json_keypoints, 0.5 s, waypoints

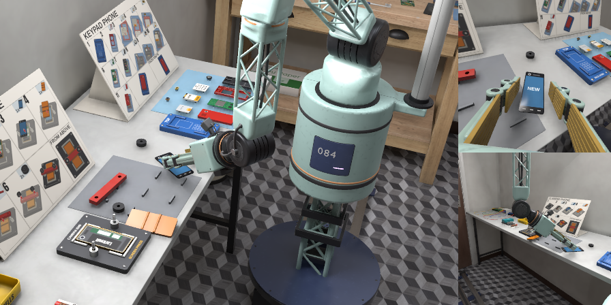R 433 -378 41, -43 -69 -58, -84 54 -2, 68. Camera 1781 153 1051, -79 -23 -56, -32 94 7
{"arm": {"points": [485.6, -295.8, 110.7, 470.1, -402.2, 41.8, 396.7, -354.6, 40.3]}}

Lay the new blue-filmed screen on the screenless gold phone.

{"arm": {"points": [483.7, -298.2, 96.4, 468.7, -404.6, 27.4, 395.2, -357.1, 25.7]}}
